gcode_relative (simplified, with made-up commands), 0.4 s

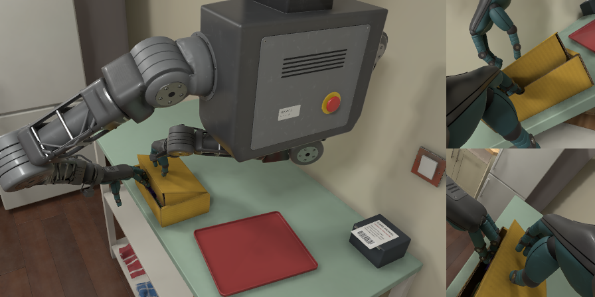R 379 136 136, 18 -1 -98, 98 1 18, 35, tips 14 22 124, 21 71 126, 4 72 125, -13 73 122. L 387 229 61, 4 -37 -93, -11 92 -37, 92, tips 15 8 124, 21 -100 126, 4 -99 126, -13 -102 122. Base. Camera -599 487 865, 73 -43 -53, -48 -87 5

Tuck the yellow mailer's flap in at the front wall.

T1 G91 G1 X0.1 Y4.3 Z-14.3 A0.0 B0.0 C0.0 S35.0
T2 G91 G1 X-6.5 Y30.0 Z16.9 A-0.8 B0.1 C-0.4 S78.4
T2 M100 (thumb) 0.1 -12.7 -0.3
T2 M100 (index) 0.7 16.6 1.8
T2 M100 (middle) -0.1 0.5 -1.1
T2 M100 (ring) 0.5 -2.4 -0.6
